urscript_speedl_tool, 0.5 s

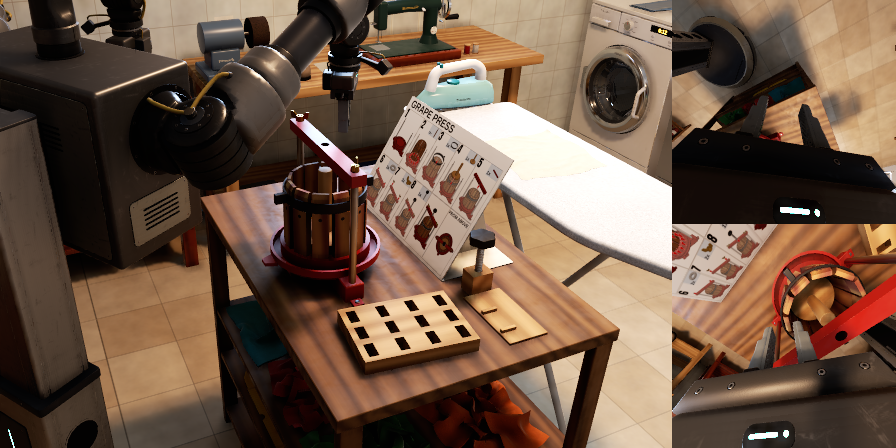R 22 571 1423, 0 100 0, -12 0 -99, 26. L -445 534 1535, 0 100 0, 28 0 96, 44. Base. Camera 1681, 0 50 87, 100 -1 0

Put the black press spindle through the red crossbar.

speedl(in_tool([0.222, 0.116, 0.101, -0.01, 0.01, -1.57]), a=5) # right
rq_move(101) # right
speedl(in_tool([0.000, 0.000, 0.000, 0.00, 0.00, 0.00]), a=5) # left
rq_move(154) # left
set_base([0.000, 0.000, 0.000])
